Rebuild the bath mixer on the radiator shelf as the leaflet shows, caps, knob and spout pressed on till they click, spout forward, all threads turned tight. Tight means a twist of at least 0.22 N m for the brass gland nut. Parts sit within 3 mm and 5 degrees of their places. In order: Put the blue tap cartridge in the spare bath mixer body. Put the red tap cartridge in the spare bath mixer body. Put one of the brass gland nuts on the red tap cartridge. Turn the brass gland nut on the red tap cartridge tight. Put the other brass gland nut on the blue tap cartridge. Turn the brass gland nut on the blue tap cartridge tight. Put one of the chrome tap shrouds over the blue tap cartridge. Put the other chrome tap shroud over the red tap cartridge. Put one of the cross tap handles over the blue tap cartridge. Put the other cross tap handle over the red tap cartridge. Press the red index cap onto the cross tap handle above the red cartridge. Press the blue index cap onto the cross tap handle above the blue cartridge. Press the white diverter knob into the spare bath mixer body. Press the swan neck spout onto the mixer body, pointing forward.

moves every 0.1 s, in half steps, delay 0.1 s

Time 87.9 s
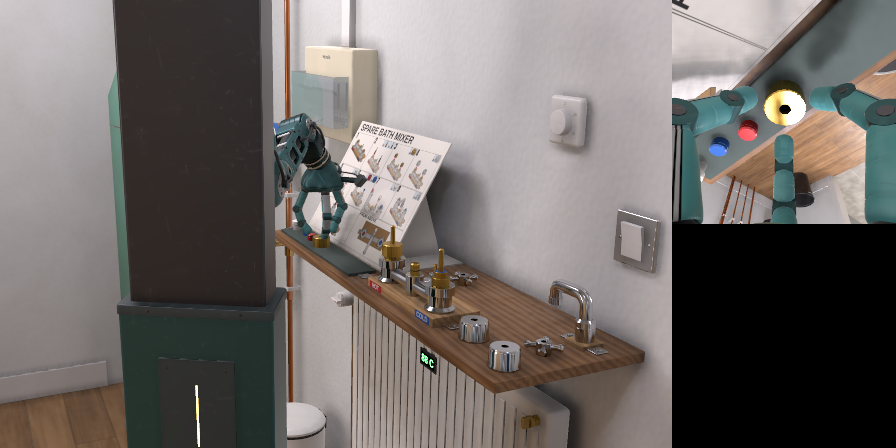C514 R493618698500600500425500434048t500467652i528516651m473516651e465574624

R500520500t500499501i502501501m497502501
hold
R500500500
Rm499501500
R500500500500498500500
hold
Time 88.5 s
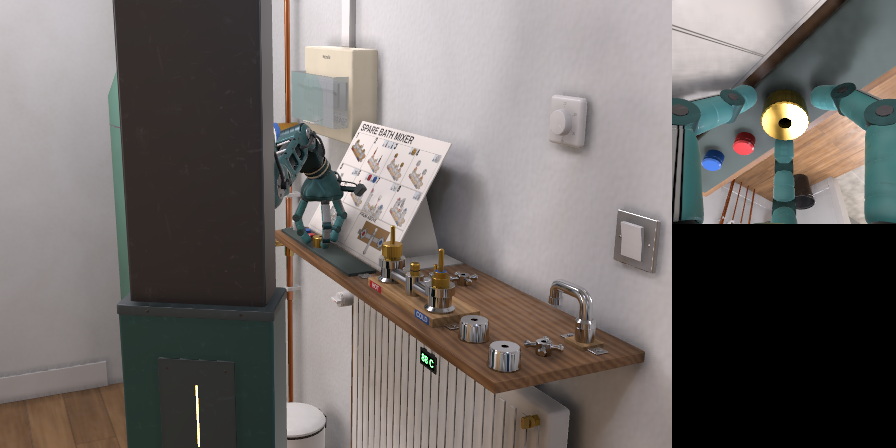C514 R493621698500600500425500434052t500465653i529517652m470517652e464575623

Rt500505500i497498500m503498500
Rt500506500i496498500m504498500
Rt500506500i496498500m504498500
Rt500506500i496498500m504498500
Rt500506500i496498500m504498500
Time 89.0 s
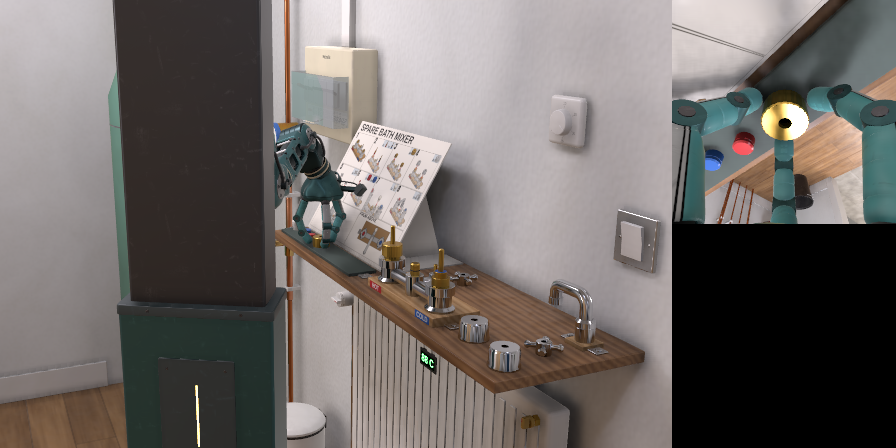C514 R493621698500600500426500433043t500471653i526515652m474515652e464575623

Rt500506500i496498500m504498500
Rt500501499i496498500m501500500
Rt500508496i491495496m509495496
Rt500518491i479488489m522487489
Rt500527486i470483480m532481480
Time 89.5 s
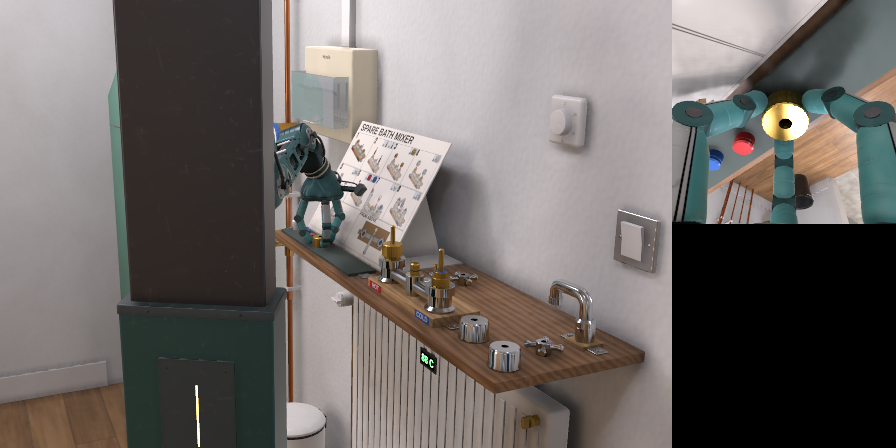C514 R493621698500600500426500433035t500476652i522513652m476514652e464575623

R501494498t500527486i470482480m533481479
R504476491500502500500i470483481
R511458477500504500500
R524448449500508500500
R536446424500510500500m532481479
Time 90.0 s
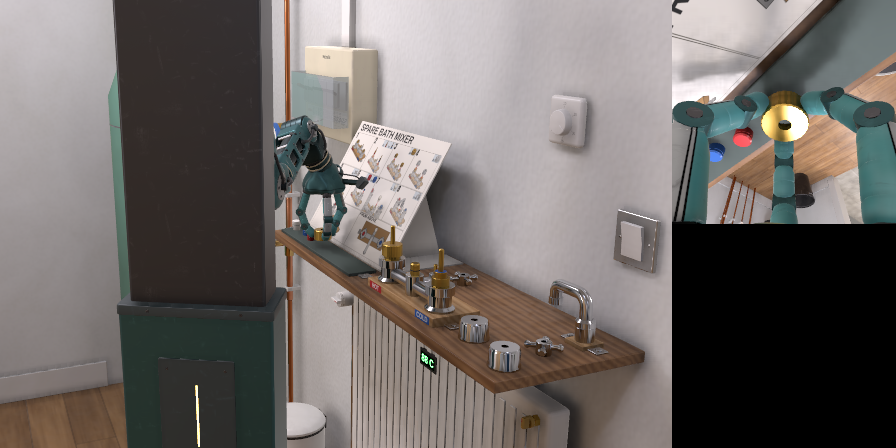C514 R494616695500600500425500434033t500477652i521512651m477513652e465575622

R544446410500514500500
R546448404498516499500
R547450403498518499500
R547452403497520501500
R547454403497524501500
